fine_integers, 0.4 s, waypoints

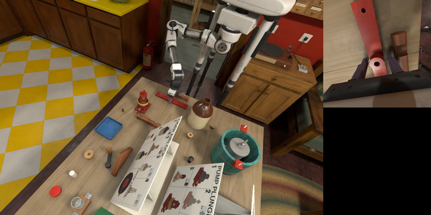R 569 -116 777, 0 0 -100, -98 -19 0, 54. Base. Camera 1281 228 1613, -55 -32 -77, -61 78 11
56940,-11611,77725,-24199,19998,29,5409,0,0,0

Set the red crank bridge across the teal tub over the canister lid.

57000,-11582,77374,-24205,19978,-14,1409,-6,-24,-1
